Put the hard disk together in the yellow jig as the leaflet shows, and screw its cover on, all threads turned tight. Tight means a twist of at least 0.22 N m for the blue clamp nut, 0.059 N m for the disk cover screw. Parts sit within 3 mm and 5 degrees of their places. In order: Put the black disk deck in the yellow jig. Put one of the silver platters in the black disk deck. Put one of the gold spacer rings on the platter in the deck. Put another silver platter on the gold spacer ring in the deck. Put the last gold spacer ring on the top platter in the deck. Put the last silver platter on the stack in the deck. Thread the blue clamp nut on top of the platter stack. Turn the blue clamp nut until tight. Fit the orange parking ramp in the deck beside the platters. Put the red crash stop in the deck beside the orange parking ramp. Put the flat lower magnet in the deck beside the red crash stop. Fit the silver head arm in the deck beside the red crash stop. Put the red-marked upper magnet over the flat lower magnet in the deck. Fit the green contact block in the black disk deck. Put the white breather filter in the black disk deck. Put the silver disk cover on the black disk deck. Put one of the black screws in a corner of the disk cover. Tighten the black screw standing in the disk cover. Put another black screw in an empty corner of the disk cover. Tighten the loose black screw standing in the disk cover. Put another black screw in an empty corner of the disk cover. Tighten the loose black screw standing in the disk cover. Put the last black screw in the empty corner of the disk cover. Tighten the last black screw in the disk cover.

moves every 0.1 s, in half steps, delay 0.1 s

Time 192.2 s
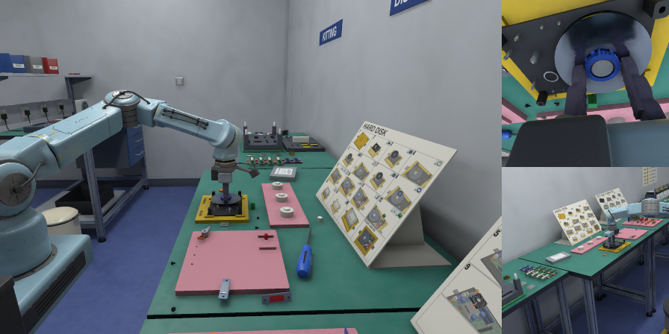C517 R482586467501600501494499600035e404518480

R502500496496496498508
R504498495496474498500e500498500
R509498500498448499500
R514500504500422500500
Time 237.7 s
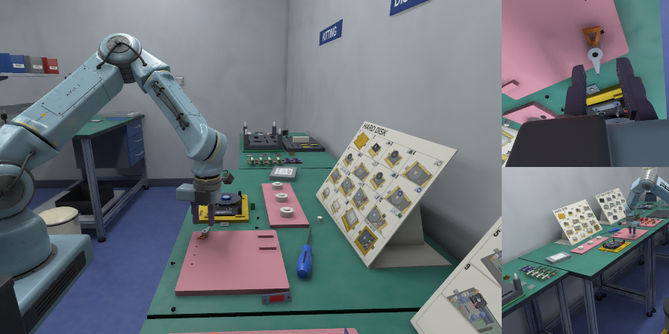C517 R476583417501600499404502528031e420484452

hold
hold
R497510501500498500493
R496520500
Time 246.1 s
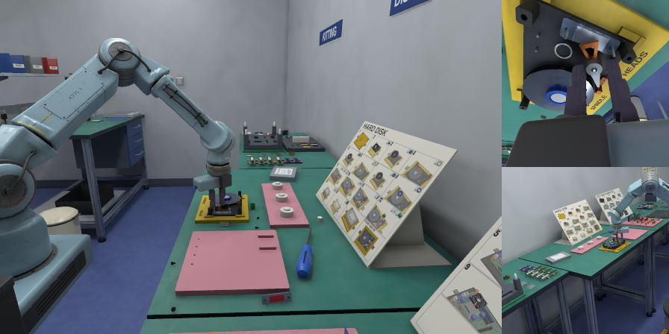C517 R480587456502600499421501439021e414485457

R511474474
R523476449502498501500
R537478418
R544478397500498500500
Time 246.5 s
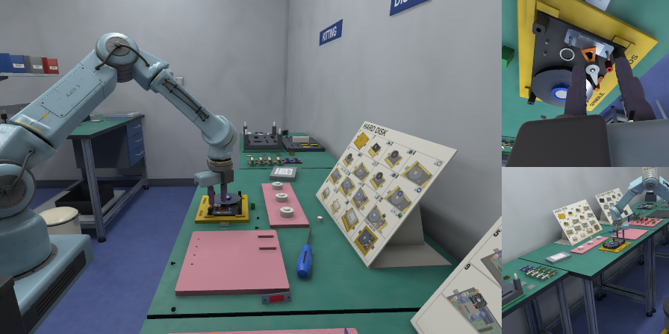C517 R482582450501600500421501438030e416482453

R550478384500496500500
R550480382
R553482381500498500500
R552486383500498500500
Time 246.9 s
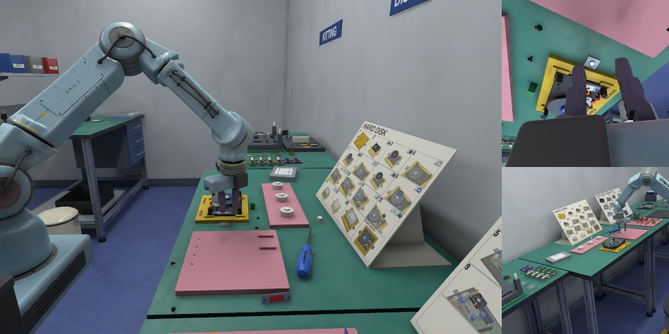C517 R492577426501600500423501436030e427478440

R550496384500498500500
R550504382501498498500
R550512382501498498500e561526437
R551516381500498500500
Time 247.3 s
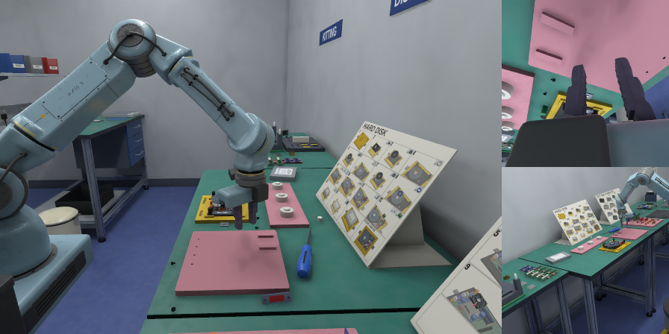C517 R504576401501600500424501435030e440480426

R550520382500498500500
R550518384
R543514399501498498500
R534512423
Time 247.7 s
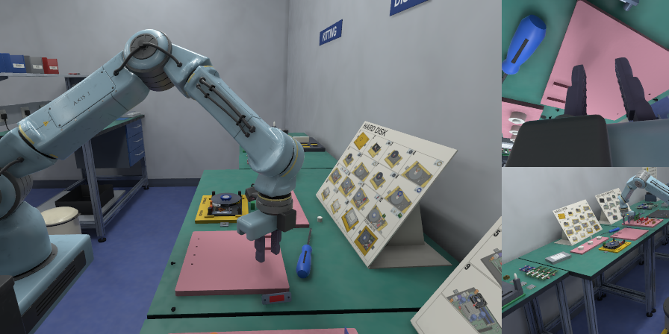C517 R515579375501600500425501434030e453488411

R520506456498498499500
R506502487
hold
hold
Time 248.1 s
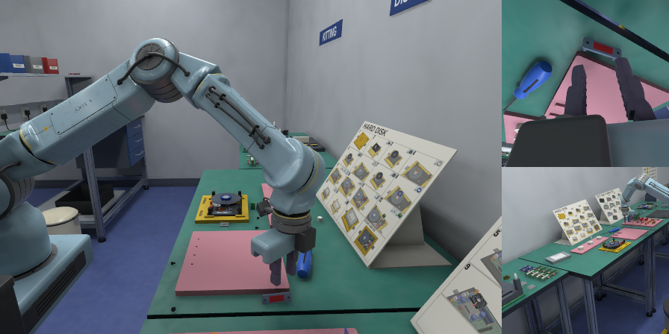C517 R520581365501600500426501433030e458492403

R503504499508510501538
R503506499518520504500
R504510495525528507500
R506510496529532509500
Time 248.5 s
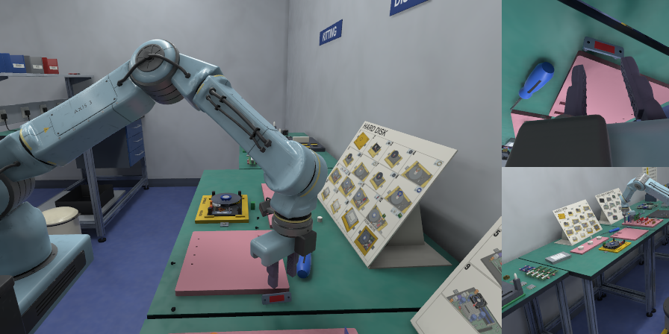C517 R520582365500600504423503437035e459493400

R506512496530534511500
R504510495531534514500
R507510494533534515500
R507510494530532516500
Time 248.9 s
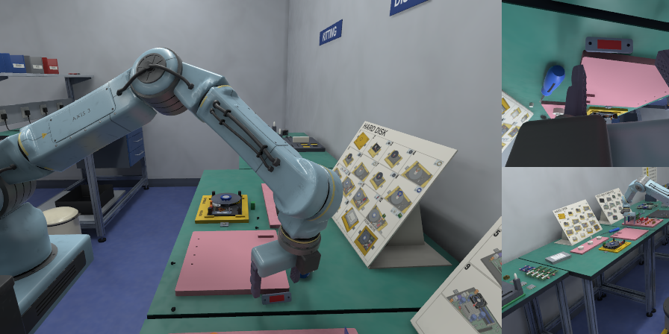C517 R521584364496596528408507461068e463498390

R504508495526528516500
R503506497520522513500
R503504497512512508500
hold
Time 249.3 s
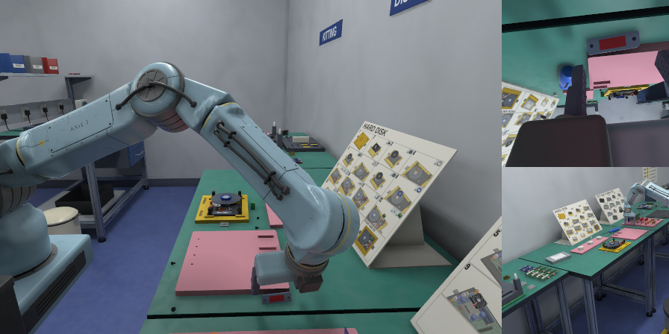C517 R522586363494588547401502483068e466504381

hold
R497510501503498499495
R495520502504498500500
R495528506
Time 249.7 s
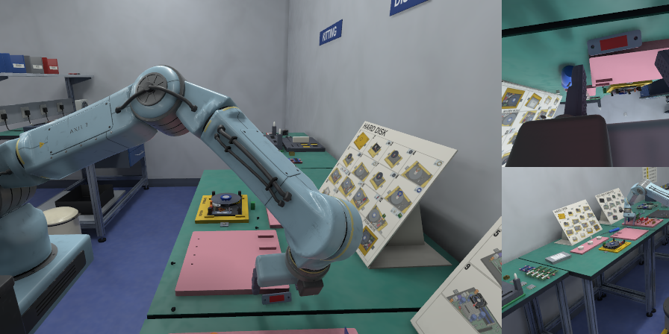C517 R522587363493587550401502484068e466505380

R497526512502500501500
R497520512
R498514505501500498496
hold
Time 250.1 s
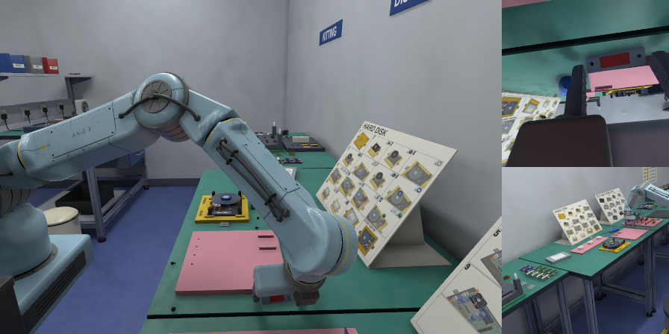C517 R521592365493586551401501484063e467508380

R497502501500500500500
hold
R500500500500500500460
R500500500500500500460
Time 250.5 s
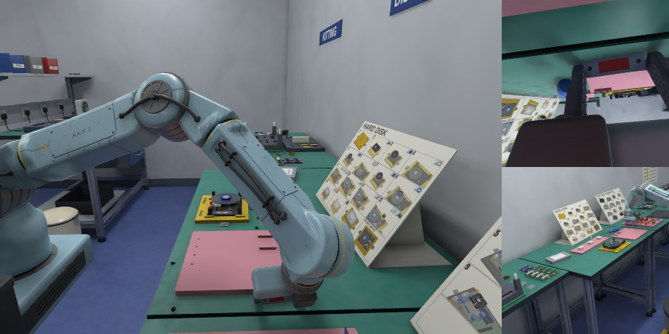C517 R521593365493586551401502484059e467508380

R500500500500500500490
R500500500500500500490
R500500500500500500490
hold
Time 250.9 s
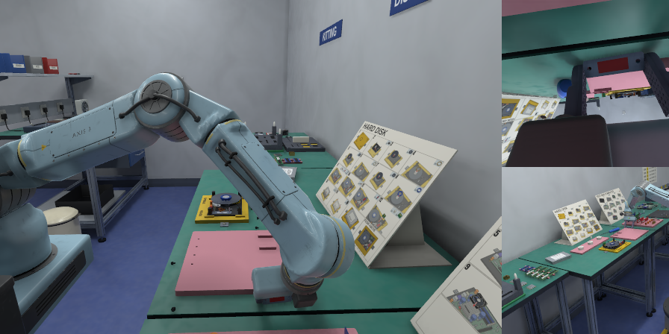C517 R521593365493586551401502484055e467508380

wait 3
R500480500
R500462500
R498456505496500500500
R497464512490502502500
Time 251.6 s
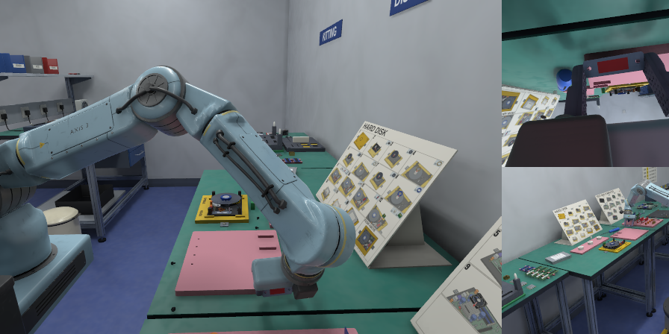C517 R520588365493586551401502484055e466505380

R496468514478504505500
R495474511464508506500
R494486508451510507500
R494496504442514507500
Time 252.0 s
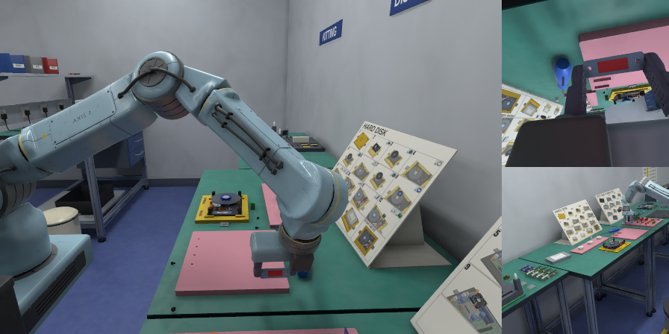C517 R520582368493594533401496489055e463499390

R497500503438514507500
R495500502437514505500e490536620
R495504502436516502500
R495504502436516500500
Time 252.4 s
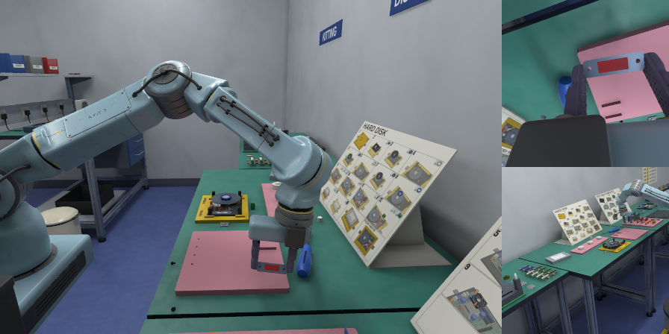C517 R519581368491599495400491501055e460501414

R497506503437514498500
R496508505440512497500
R495516511451508498500
R494526513466506498500
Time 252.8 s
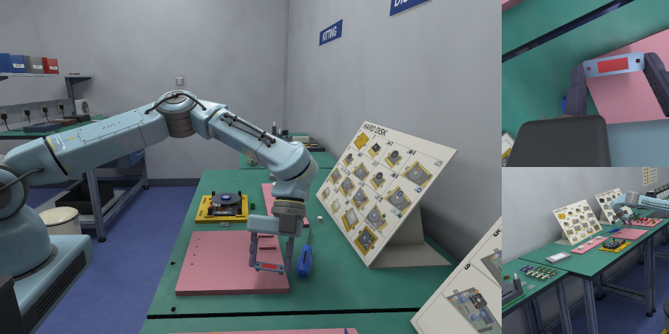C517 R518582370490585449401498516055e457517437

R494532513481504498500
R496532514
R496520509497500501500
R498508504
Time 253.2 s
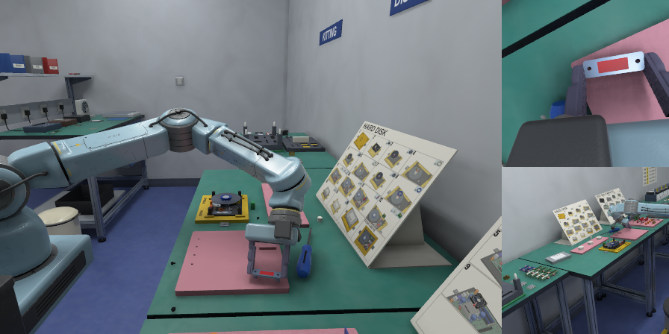C517 R517588373490578439402501518055e455528445

hold
hold
hold
R500502500
hold
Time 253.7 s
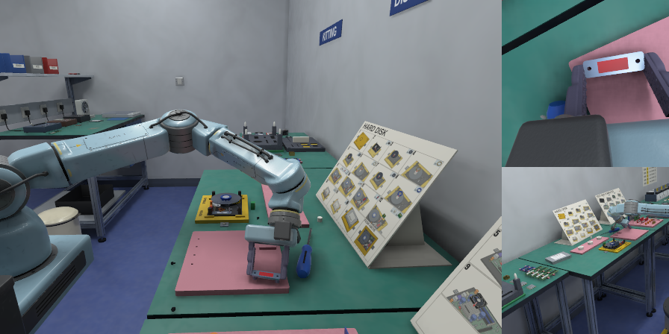C517 R517589373489578438402501518055e455529446

R500504500
R500504500
hold
hold
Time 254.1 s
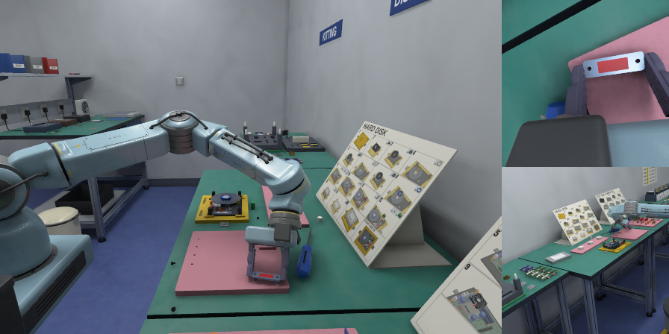C517 R517589373489578438402501518055e455530446

R500502500500500500510
R503502499500500500506
hold
hold
hold
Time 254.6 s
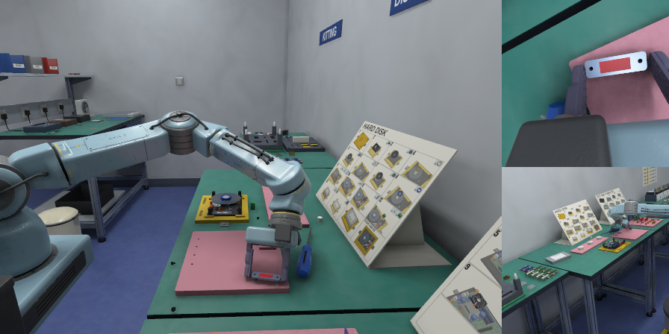C517 R517590373489578438402501518061e455530445

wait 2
R500488504
R501478507
R503474508
R501476507502500501470
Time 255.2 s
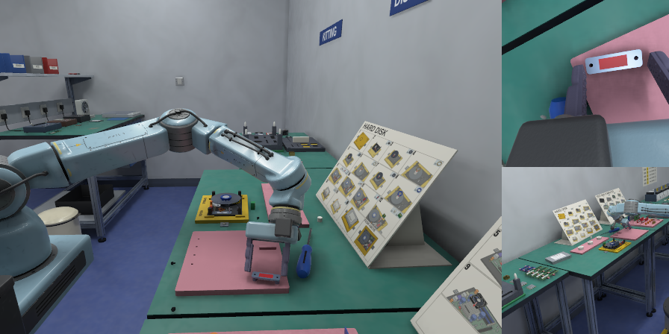C517 R517586374489578438402501518061e454528446

R498474505505494504500
R494474504509486509500
R492482503518474514500
R492488503524464520500
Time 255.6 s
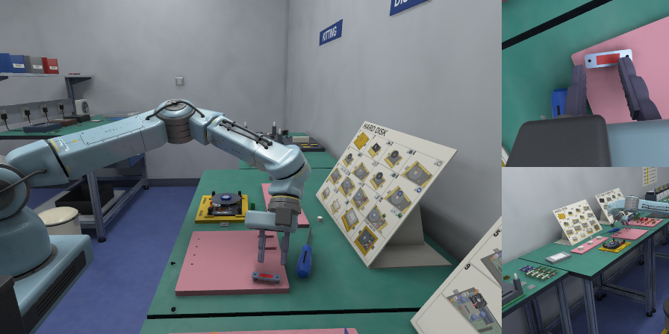C517 R517581375490581442401495510031e453522445

R497492503530454522500
R498496505531450523500
R498498505530448520500
R498498505532446517500
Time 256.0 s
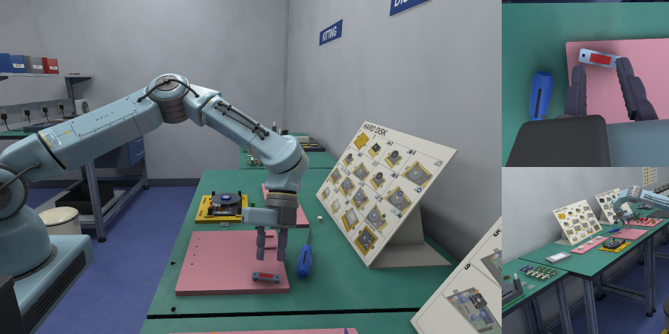C517 R515580376493590457406480474031e453507437

R498498505531444514500
R498498505530444511500
R497500507529442509500
R498500505528442506500
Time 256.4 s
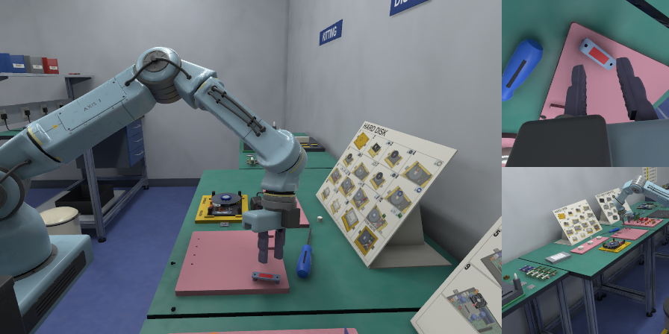C517 R515580376497597476428481433031e452494423

R499500506527442503500
R498500505526442501500
R496502505525444498500e496474439
R494506504521452496500
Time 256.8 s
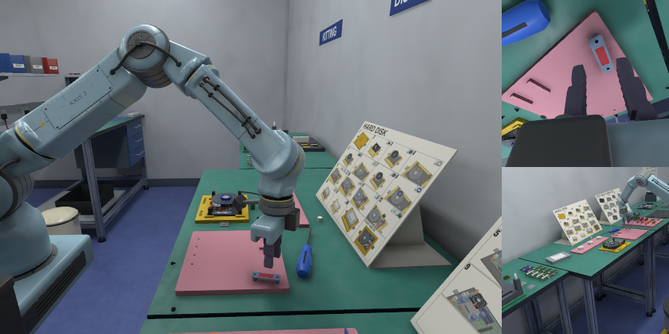C517 R514581377500600495464496407031e452485408

R492512503516464498500
R491514500510478498500
R496510500505490498500
hold
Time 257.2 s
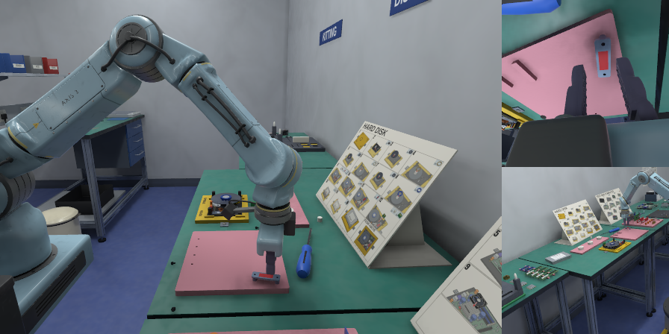C517 R513583378502600506487506401031e452483399

hold
hold
R496508494495506502493
R494514489490510502500
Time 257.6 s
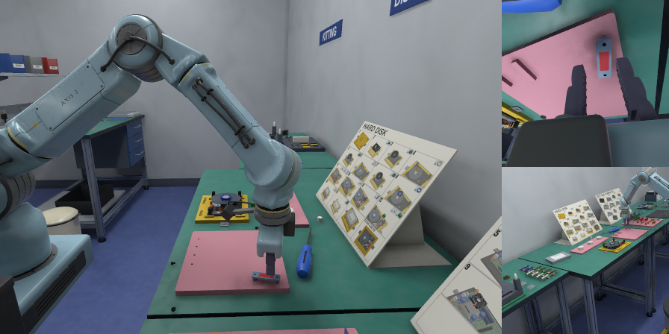C517 R513584378502600506487506401031e452483399

R494522489490512502500
R497524492492510503500
R498522495
R500516500500500500496
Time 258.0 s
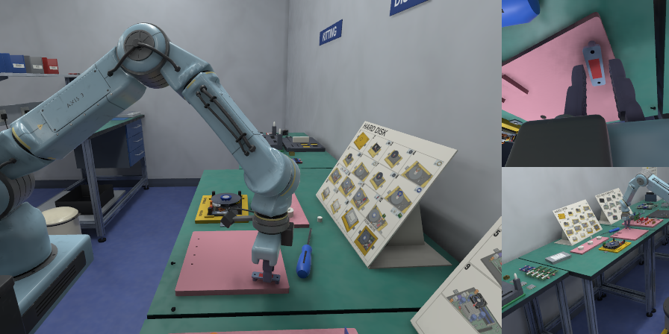C517 R512588375500600499480499402024e453485402

R499508497
R499504497500500500500
hold
hold
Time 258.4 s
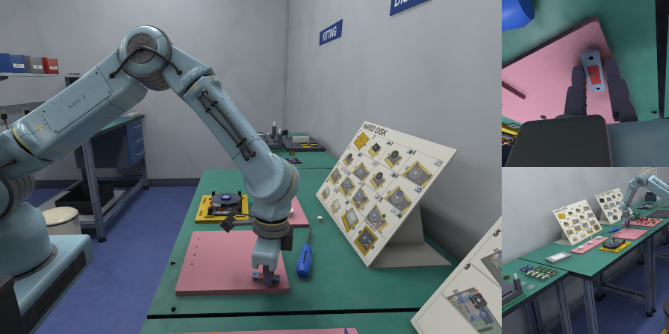C517 R511590375500600499480499402020e454487402

R501500498500500500480
hold
hold
hold
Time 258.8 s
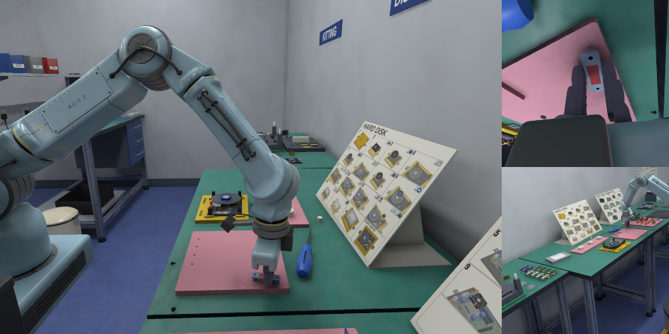C517 R511590375500600499480499402016e454487402

hold
hold
R500484500
R498468504
